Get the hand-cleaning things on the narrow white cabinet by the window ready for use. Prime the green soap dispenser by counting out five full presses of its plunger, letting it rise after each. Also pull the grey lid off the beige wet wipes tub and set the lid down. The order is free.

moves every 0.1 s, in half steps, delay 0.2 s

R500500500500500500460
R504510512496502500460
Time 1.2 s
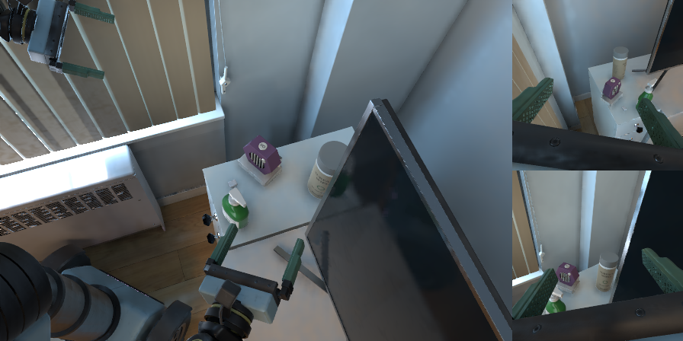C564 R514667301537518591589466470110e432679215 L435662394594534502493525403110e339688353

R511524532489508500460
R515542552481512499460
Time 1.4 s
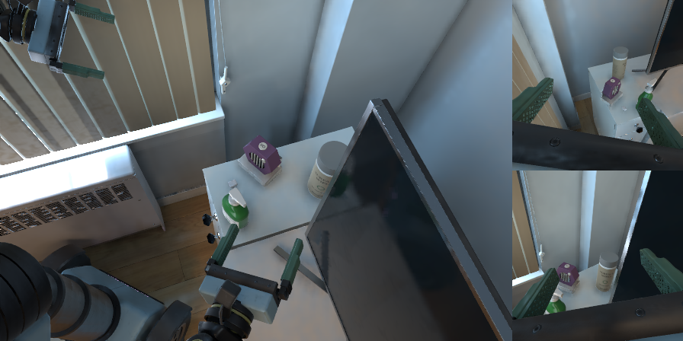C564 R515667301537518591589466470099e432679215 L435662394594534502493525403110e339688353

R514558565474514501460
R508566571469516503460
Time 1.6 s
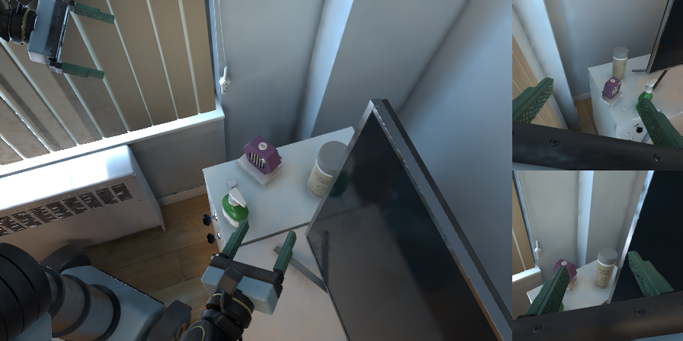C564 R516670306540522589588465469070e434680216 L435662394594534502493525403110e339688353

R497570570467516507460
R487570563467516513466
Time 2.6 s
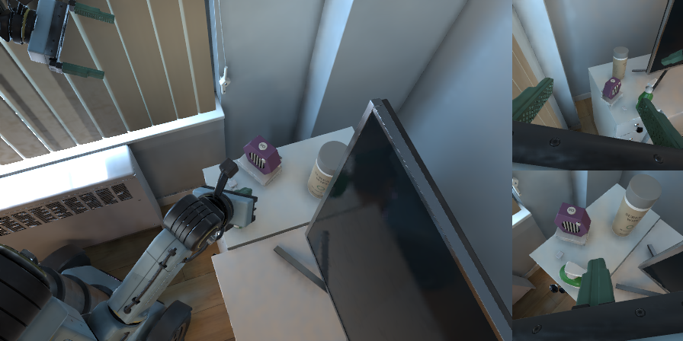C564 R506701334539575553592475469000e439697257 L435662394594534502493525403110e339688353

R477504511484502532500
R482498508488502527500
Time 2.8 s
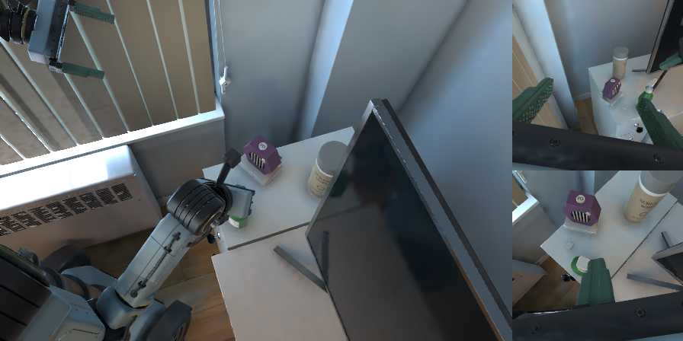C564 R502703336529583547594484470000e441698263 L435662394594534502493525403110e339688353

R487496506490500522500
R492496504495500513500
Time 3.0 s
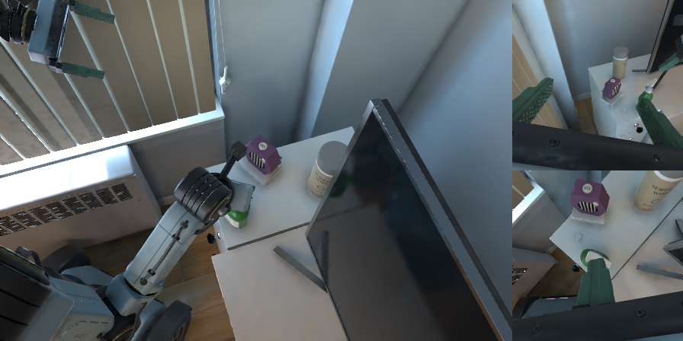C564 R500703337520589542595493470000e445697269 L435662394594534502493525403110e339688353

R497498501498500506500
hold
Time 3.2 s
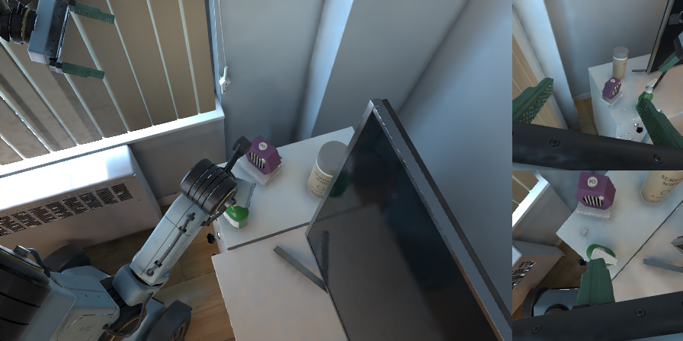C564 R499703337513591539595499470000e447697273 L435662394594534502493525403110e339688353

R500500500
hold
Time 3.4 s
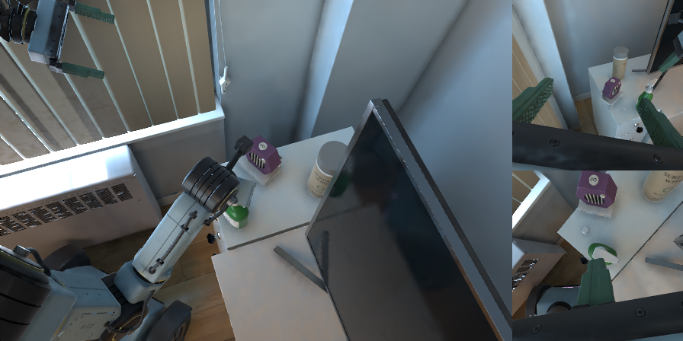C564 R499703337512591539595500470000e448697274 L435662394594534502493525403110e339688353

R502510505
R506524513
R507538520
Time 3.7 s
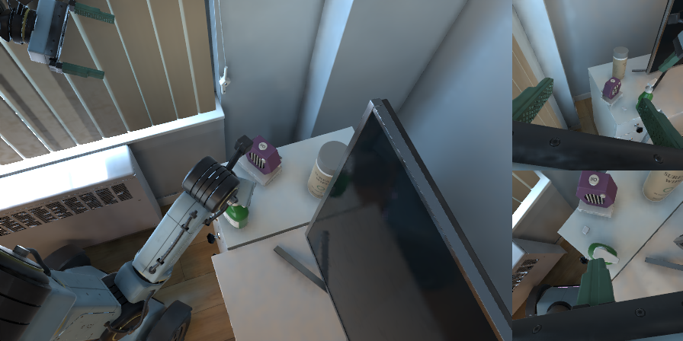C564 R499703337512591539595500470000e448697274 L435662394594534502493525403110e339688353

R507546520
R505548515e493502489
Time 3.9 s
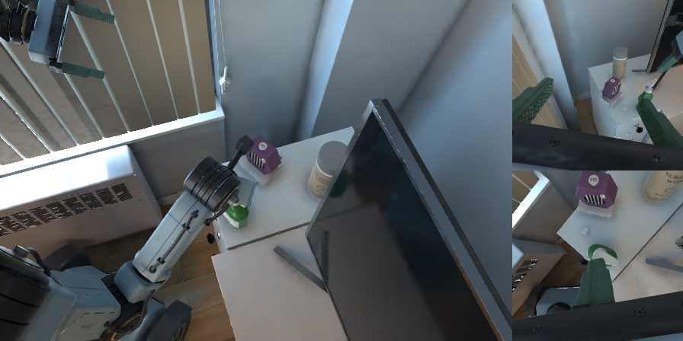C564 R499705338512591539595500470000e448697274 L435662394594534502493525403110e339688353

R503544510
R502542505
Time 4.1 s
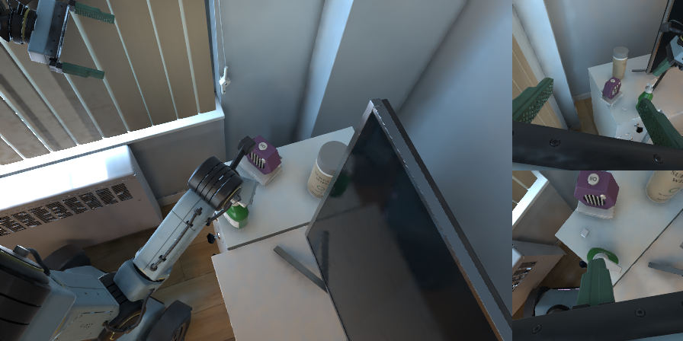C564 R500710341512592539595500470000e446697274 L435662394594534502493525403110e339688353

R499544502
R500542500
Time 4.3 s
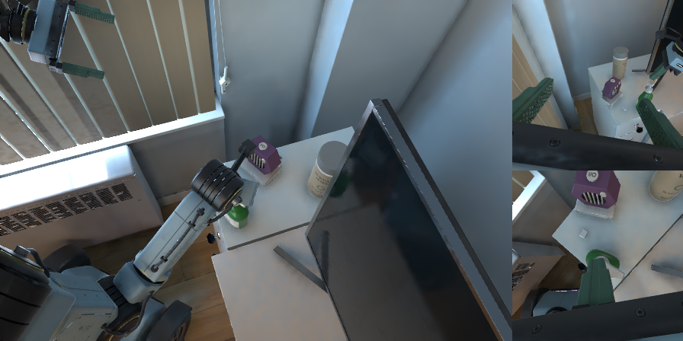C564 R500715342512591539595500470000e446697273 L435662394594534502493525403110e339688353

R501540498
R499538497
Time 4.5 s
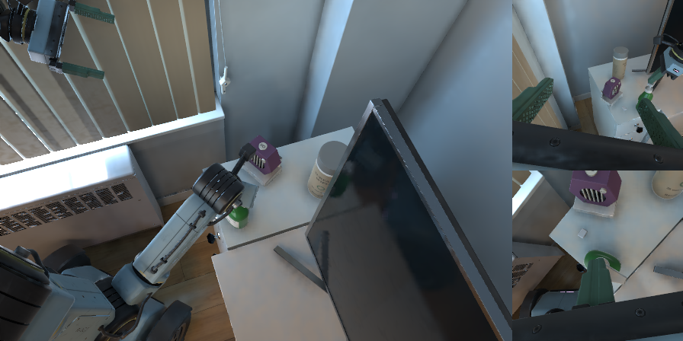C564 R500720342512591539595500470000e444697272 L435662394594534502493525403110e339688353

hold
hold
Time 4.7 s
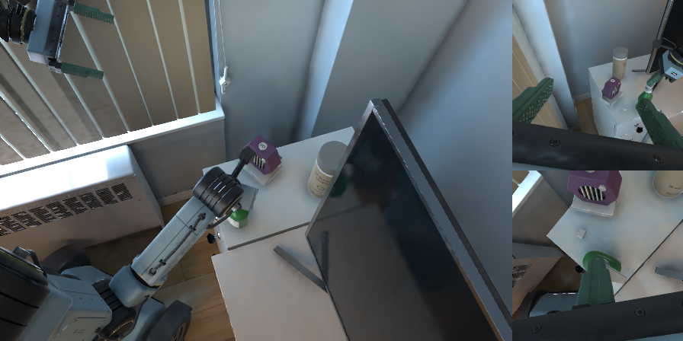C564 R501722342513591540595500470000e444697271 L435662394594534502493525403110e339688353

hold
R499528497
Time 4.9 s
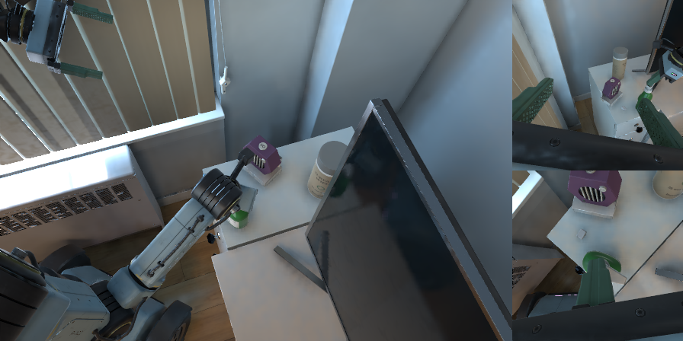C564 R500722342514590540595499470000e443697271 L435662394594534502493525403110e339688353

R501512498
R500494500
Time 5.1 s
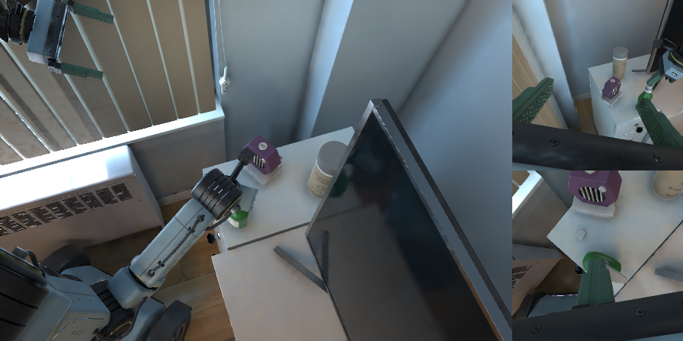C564 R501722342513590540595499470000e443697271 L435662394594534502493525403110e339688353

R500476500e513498505
R501470498
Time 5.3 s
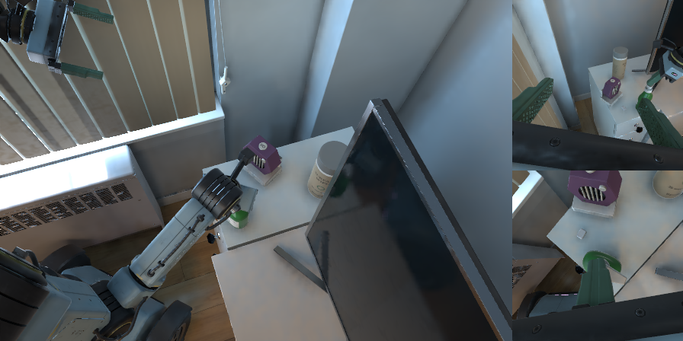C564 R500722342513591540595500470000e443697271 L435662394594534502493525403110e339689353

R500478500
R500492500
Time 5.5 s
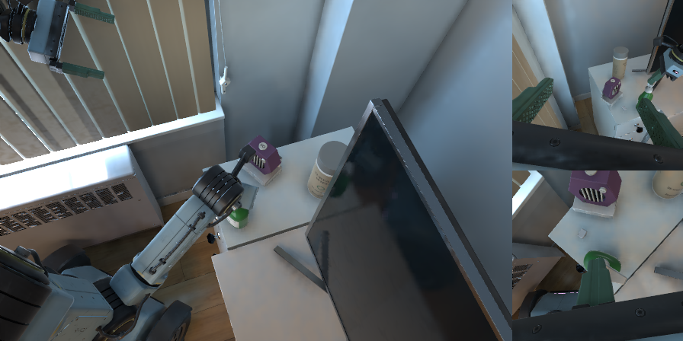C564 R500719342512591539595500470000e444697272 L435662394594534502493525403110e339689353

R500516500
R500534500
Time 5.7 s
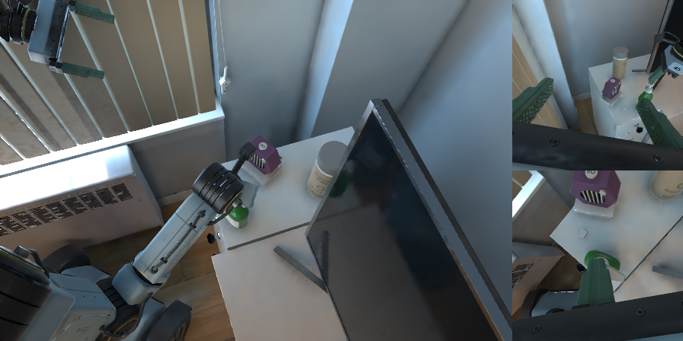C564 R501716342512591539595500470000e445697273 L435662394594534502493525403110e339688353

R500540500
R498538499
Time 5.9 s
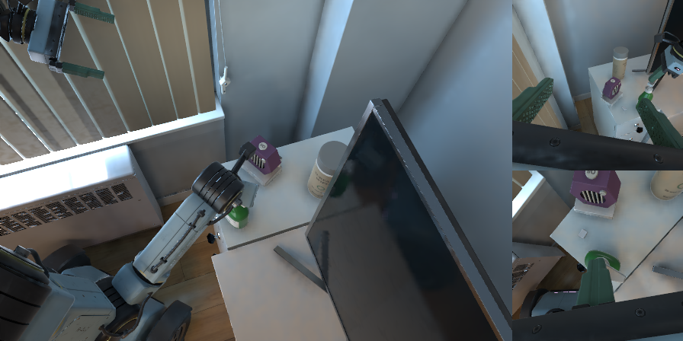C564 R500718342512591539595500470000e445697272 L435662394594534502493525403110e339688353

R498530499
R498524499
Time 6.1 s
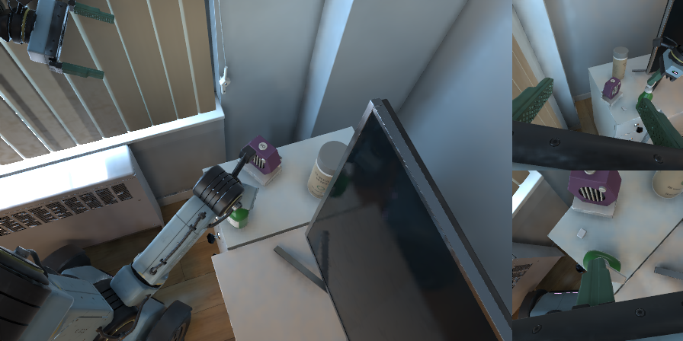C564 R501721342512591539595500470000e444697272 L435662394594534502493525403110e339688353

R500510500
R500492500
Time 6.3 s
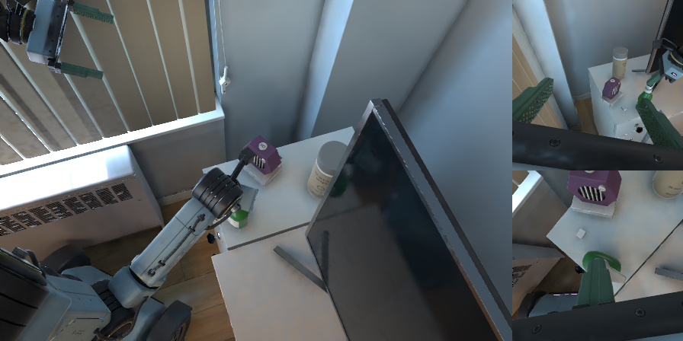C564 R501722342513591540595499470000e443697271 L435662394594534502493525403110e339688353

R500476500e511500504
R500470500
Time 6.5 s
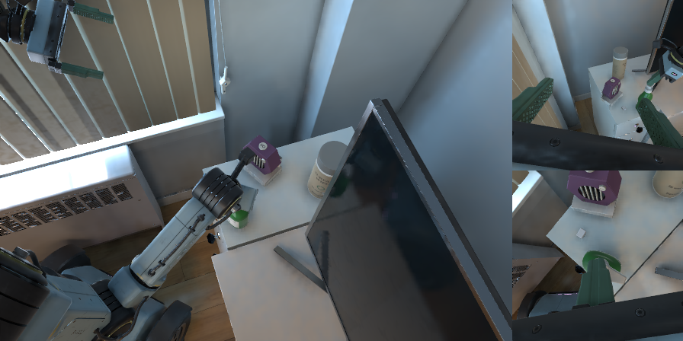C564 R501722342513591539595500470000e443697271 L435662394594534502493525403110e339688353

R500480500
R500494500
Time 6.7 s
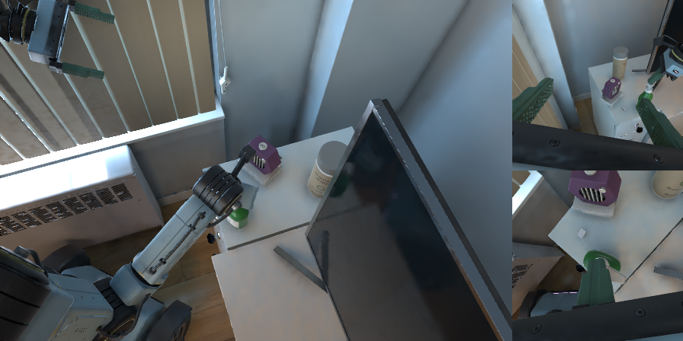C564 R500719342512591539595500470000e444697272 L435662394594534502493525403110e339689353

R500516500
R500534500
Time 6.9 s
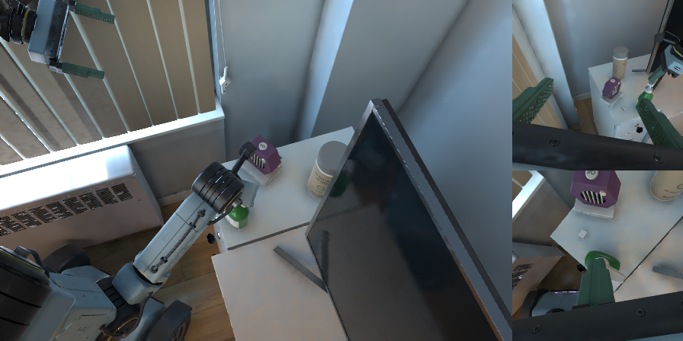C564 R501716342512591539595500470000e445697273 L435662394594534502493525403110e339689353

R500540500
R498538499
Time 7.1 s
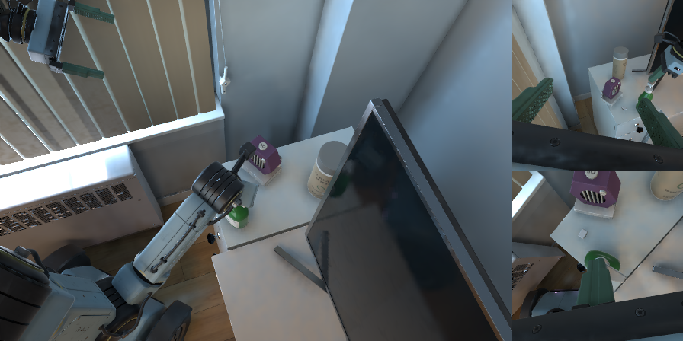C564 R500718342512591539595500470000e445697272 L435662394594534502493525403110e339688353

R498530499
R499524497
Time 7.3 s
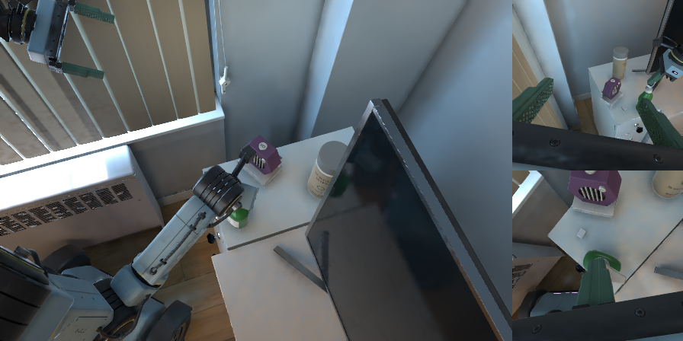C564 R501721342512591539595500470000e444697272 L435662394594534502493525403110e339688353

R500510500
R500492500
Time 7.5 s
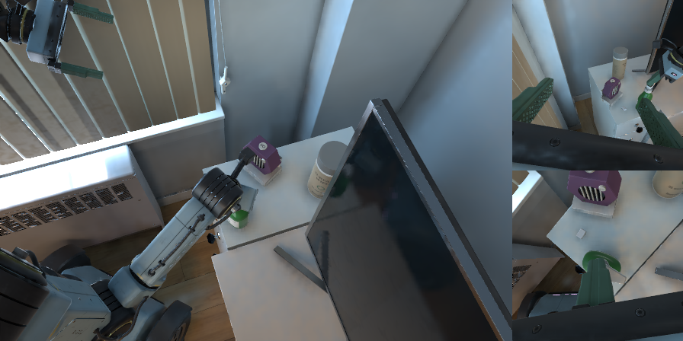C564 R501722342513591540595499470000e443697271 L435662394594534502493525403110e339688353

R500476500e511498504
R500470500e513498505
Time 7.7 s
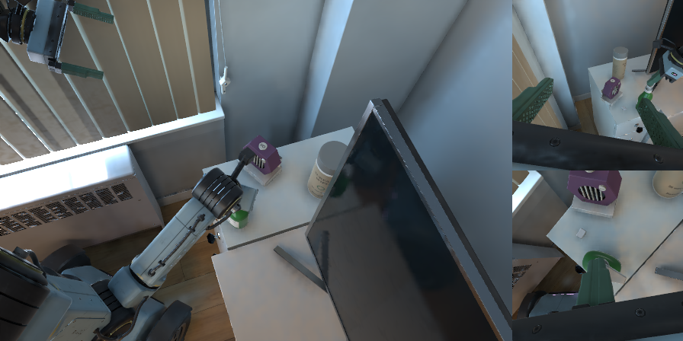C564 R501722342513591539595500470000e443697271 L435662394594534502493525403110e339689353

R500480500
R500494500
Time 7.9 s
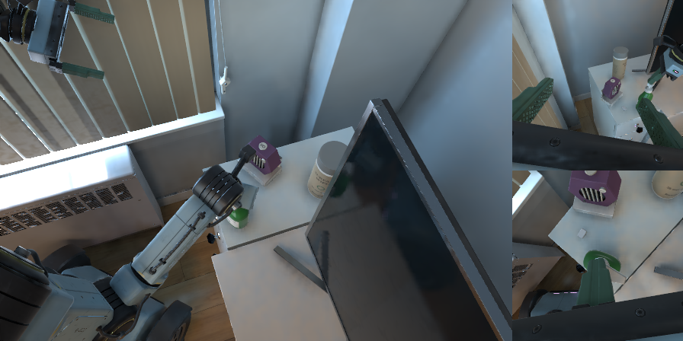C564 R500719342512591539595500470000e444697272 L435662394594534502493525403110e339688353

R500516500
R500534500
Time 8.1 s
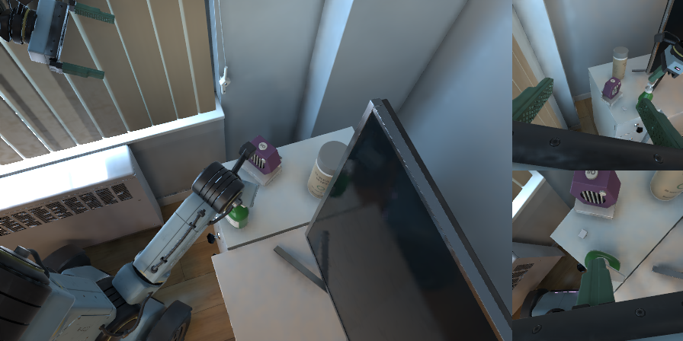C564 R500716342512591539595500470000e445697273 L435662394594534502493525403110e339688353

R500540500
R498538499
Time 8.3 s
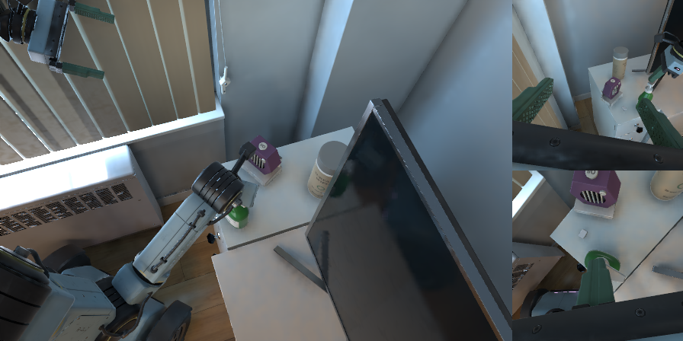C564 R500718342512591539595500470000e445697272 L435662394594534502493525403110e339688353

R498530499
R498524499
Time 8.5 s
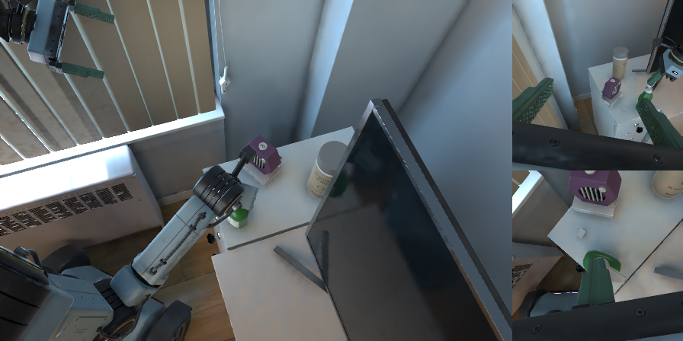C564 R501721342512591539595500470000e444697272 L435662394594534502493525403110e339688353

R500510500
R500492500
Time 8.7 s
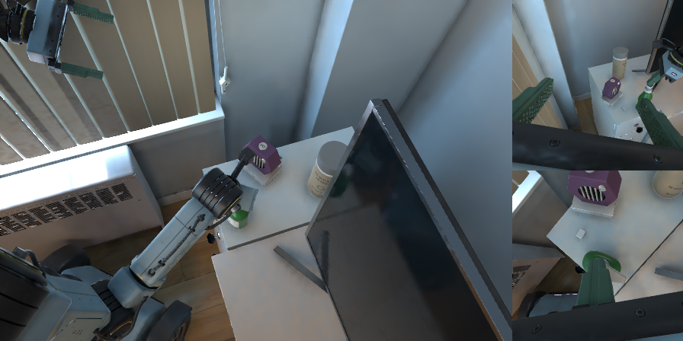C564 R501722342513591540595499470000e443697271 L435662394594534502493525403110e339688353

R500476500e511500504
R500472500e513498505
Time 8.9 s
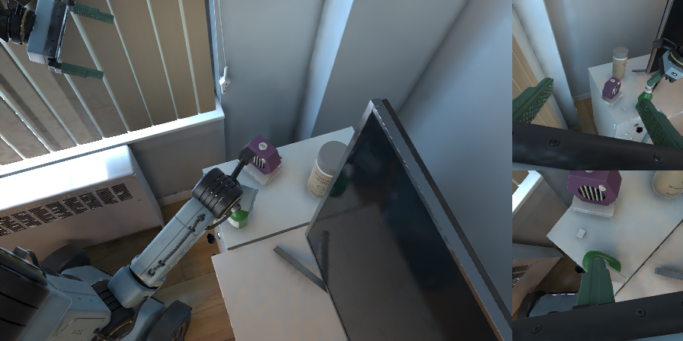C564 R501722342513591539595500470000e443697271 L435662394594534502493525403110e339688353

R500480500
R500492500
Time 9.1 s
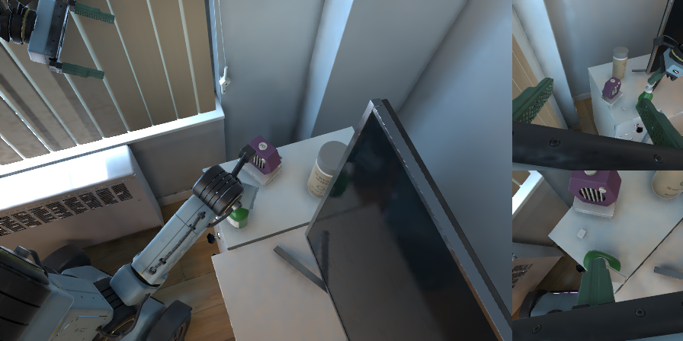C564 R500719342512591539595500470000e444697272 L435662394594534502493525403110e339689353

R500516500
R500534500
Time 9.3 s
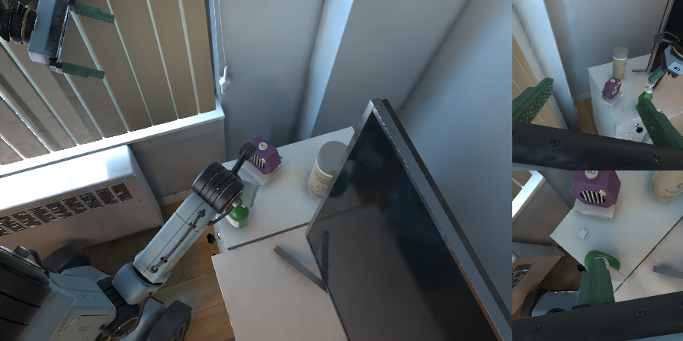C564 R500716342512591539595500470000e445697273 L435662394594534502493525403110e339688353

R500540500
R498538499
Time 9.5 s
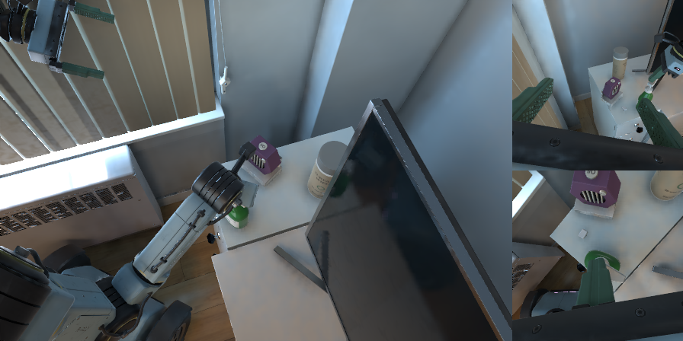C564 R500718342512591539595500470000e445697272 L435662394594534502493525403110e339688353

R498530499
R499524497
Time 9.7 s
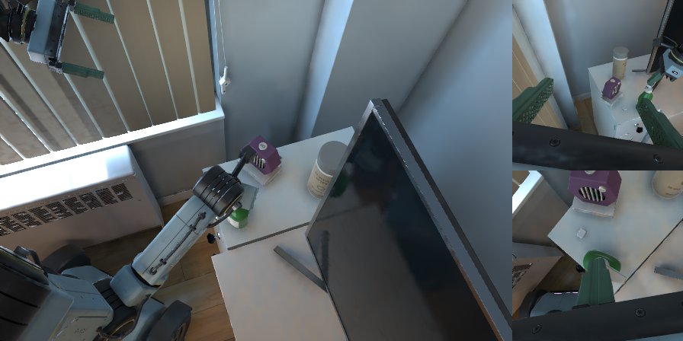C564 R501721342512591539595500470000e444697272 L435662394594534502493525403110e339688353

R500510500
R498492499
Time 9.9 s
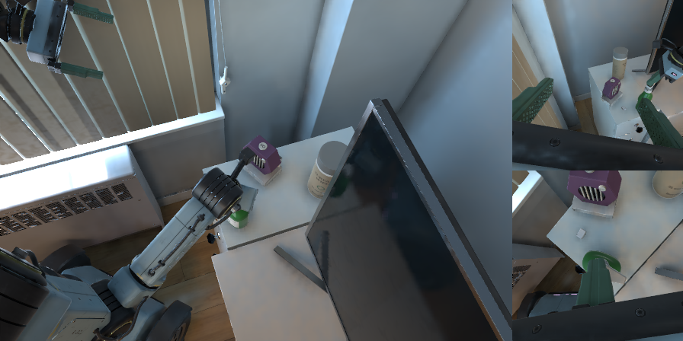C564 R501722342513591540595499470000e443697271 L435662394594534502493525403110e339688353

R500472500e513500505
R500464500
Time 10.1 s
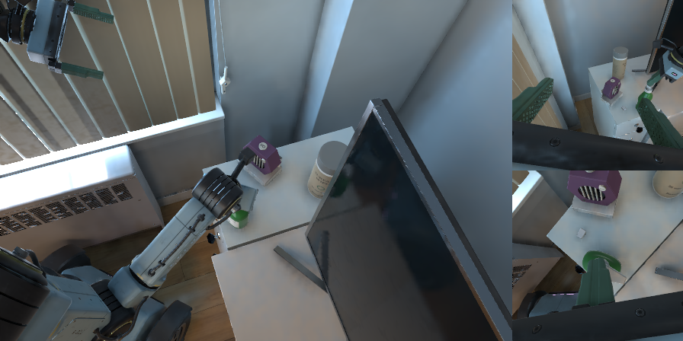C564 R501722342513591539595500470000e443697271 L435662394594534502493525403110e339688353

R500474500
hold
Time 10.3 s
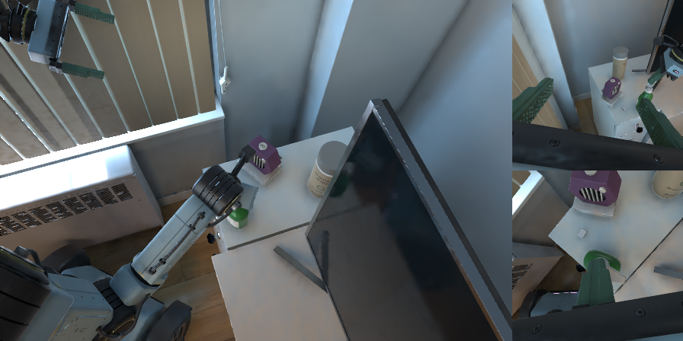C564 R500719342512591539595500470000e445697272 L435662394594534502493525403110e339689353

hold
hold
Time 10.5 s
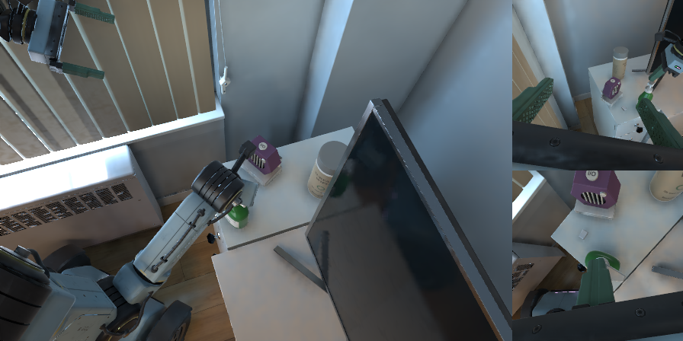C564 R500715342512591539595500470000e446697273 L435662394594534502493525403110e339689353

R517484511503506497540
R537466522507514494540e505494538
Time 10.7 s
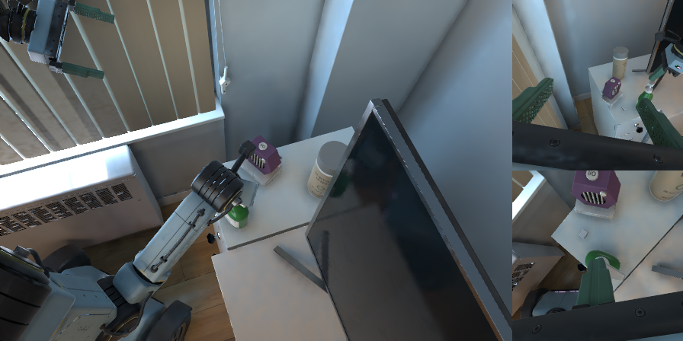C564 R500715342512591539595500470000e446697273 L435662394594534502493525403110e339688353

R555452529512518492540e492488572
R565444533513522488540e492484585
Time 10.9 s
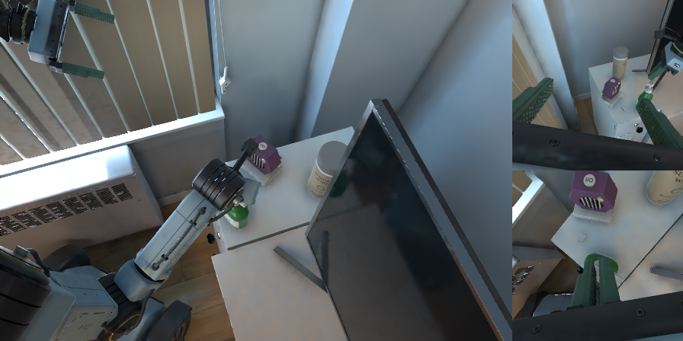C564 R503713344515591540594499467013e446697274 L435662394594534502493525403110e339688353

R570436535514526486540e497478587
R575432533516530487540e512474575
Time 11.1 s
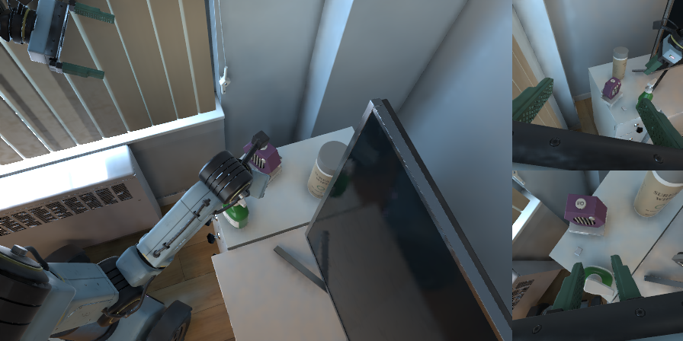C564 R509707347521588543592498460042e446696281 L435662394594534502493525403110e339688353

R578432531518530487540e522474560
R577434527516530485532e517470562
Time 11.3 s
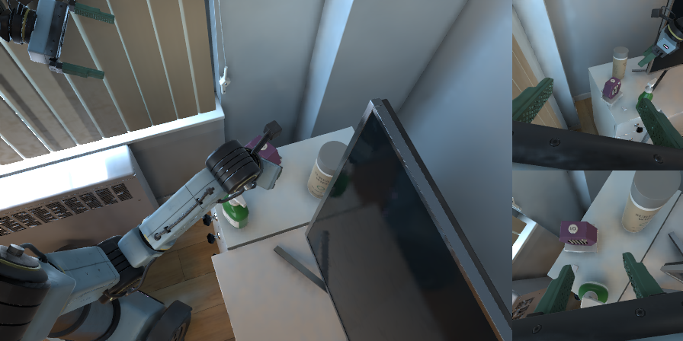C564 R517700351529584545587496451071e446693291 L435662394594534502493525403110e339689353

R574436524516528485500e512470558
R571440522516528485500e517474545
